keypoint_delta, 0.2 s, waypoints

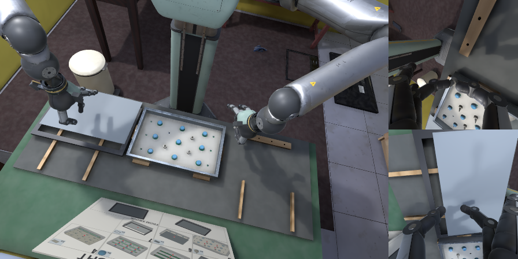R -326 662 386, 0 100 0, 21 0 98, 28, tips 0 -24 145, 23 101 131, 0 22 147, -23 101 131. L 227 684 384, -12 91 40, 5 40 -91, 7, tips 0 13 127, 23 -78 145, 0 -12 133, -23 -79 145. Base. Camera 1608, 9 88 47, 99 -11 0

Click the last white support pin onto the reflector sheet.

R501500500499500500499500500t500500500i500503498m500500500r500503497 L542502505482496500473502485t500494496i500499500m500511494r500500500 B500500500
